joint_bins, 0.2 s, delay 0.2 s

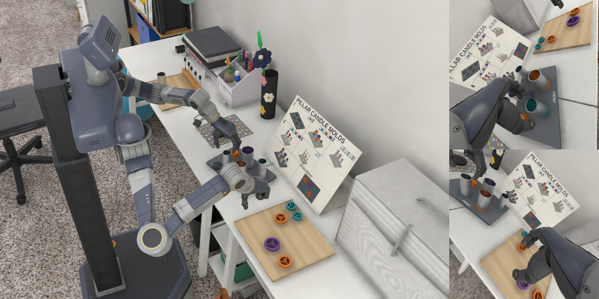R joints 88 62 -77 105 75 -73 -15, 444 -346 162, 0 1 -100, 91 42 1, 57, tips 15 10 125, 23 82 125, 7 82 125, -10 40 66, -21 39 59. L joints 30 53 -77 102 40 -74 23, 475 4 121, 0 1 -100, -78 63 0, 54, tips 15 -12 124, 24 -81 126, 6 -81 125, -10 -40 61, -22 -40 55. Torso joints 521. Base. Camera -19 -1336 1323, 26 72 -65, 94 -35 -1

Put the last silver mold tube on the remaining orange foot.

128 128 128 128 129 128 128 151 128 128 128 128 128 128 128 128 128 128 128 128 128 128 128 163 124 121 143 132 126 121 145 128 128 128 128 128 128 128 128 128 128 128 129 128 128 128 127 128 128 128
